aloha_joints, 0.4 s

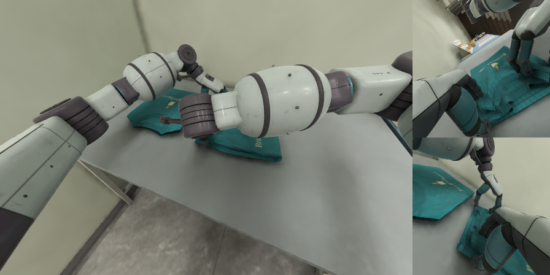R joints 130 29 -99 128 47 -103 114, 646 6 834, 13 -4 -99, 95 -29 14, 56, tips 21 20 153, 30 96 155, 6 97 154. L joints 112 24 -68 68 112 -77 -63, 844 -20 836, -3 -15 -99, 21 97 -15, 63, tips 21 -16 153, 30 -99 155, 6 -100 155. Torso joints 274. Base. Head 2 46. Camera 260 3 1223, 70 3 -72, 4 -100 0
[1.950, 0.417, -1.187, 1.190, 1.949, -1.352, -1.107, 0.53, 0.021, -0.016, 0.153, 0.030, -0.099, 0.155, 0.006, -0.100, 0.155, 2.261, 0.498, -1.730, 2.234, 0.822, -1.790, 1.995, 0.47, 0.021, 0.020, 0.153, 0.030, 0.096, 0.155, 0.006, 0.097, 0.154, 0.274, 0.000, 0.000, 0.000, 0.039, 0.800]

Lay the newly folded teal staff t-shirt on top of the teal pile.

[1.942, 0.419, -1.185, 1.191, 1.947, -1.346, -1.111, 0.54, 0.021, -0.016, 0.153, 0.030, -0.099, 0.155, 0.006, -0.099, 0.155, 2.255, 0.500, -1.738, 2.237, 0.805, -1.785, 1.995, 0.48, 0.021, 0.019, 0.153, 0.030, 0.097, 0.155, 0.006, 0.097, 0.154, 0.274, 0.000, 0.000, 0.001, 0.040, 0.800]
